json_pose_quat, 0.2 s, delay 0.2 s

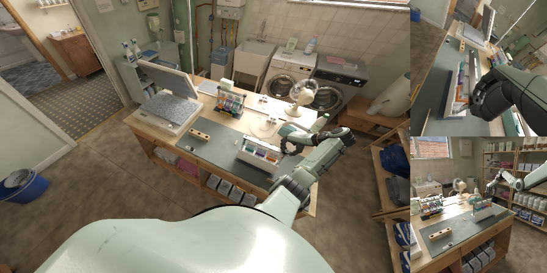R 730 -117 257, 0 0 -100, 41 91 0, 23, tips 19 32 149, 31 74 150, 8 74 150, -14 48 79. Base. Camera 95 40 944, 54 33 -78, 53 -85 0
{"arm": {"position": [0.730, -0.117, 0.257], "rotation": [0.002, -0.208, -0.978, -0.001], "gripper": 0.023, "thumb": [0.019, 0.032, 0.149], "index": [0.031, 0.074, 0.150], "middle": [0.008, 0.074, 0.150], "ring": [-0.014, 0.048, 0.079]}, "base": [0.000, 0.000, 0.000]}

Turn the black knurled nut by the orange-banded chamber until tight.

{"arm": {"position": [0.730, -0.118, 0.256], "rotation": [0.002, -0.469, -0.883, -0.001], "gripper": 0.006, "thumb": [0.021, 0.051, 0.144], "index": [0.030, 0.065, 0.148], "middle": [0.008, 0.066, 0.147], "ring": [-0.014, 0.048, 0.074]}}
